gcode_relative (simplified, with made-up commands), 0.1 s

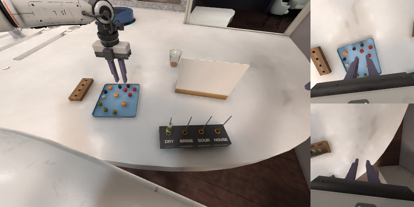R 599 -395 177, 0 0 -100, -24 -97 0, 30. L 495 327 95, -1 0 -100, 19 -98 0, 29. Base. Head 20 51. Camera 142 26 444, 60 22 -77, 34 -94 0

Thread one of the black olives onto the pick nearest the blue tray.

T2 G91 G1 X6.5 Y12.0 Z-6.8 A-0.1 B0.2 C3.4 S29.1
